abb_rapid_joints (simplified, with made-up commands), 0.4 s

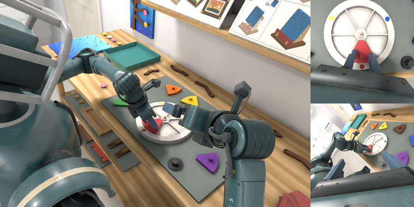R joints 53 67 -7 119 -57 80 13, 367 -209 266, 29 82 -49, 76 -51 -41, 110. L joints 86 20 -79 116 -115 97 78, 430 5 51, 42 -8 -90, -23 -97 -2, 37. Torso joints 245. Base. Camera 29 -480 628, 51 60 -62, 79 -62 5
T_ROB_R: MoveAbsJ [53.3,66.9,-7.5,119.4,-57.1,80.2,12.7], v10, fine, tool0;
T_ROB_R: g_MoveTo 110.0;
T_ROB_L: MoveAbsJ [85.9,20.2,-78.6,115.5,-114.9,97.1,77.6], v10, fine, tool0;
T_ROB_L: g_MoveTo 37.0;
Set_torso [245.1];
Set_base [0.0,0.0,0.0];

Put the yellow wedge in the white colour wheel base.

T_ROB_L: MoveAbsJ [89.5,20.3,-75.1,107.5,-111.2,96.9,70.2], v150, fine, tool0;
T_ROB_L: g_MoveTo 40.3;
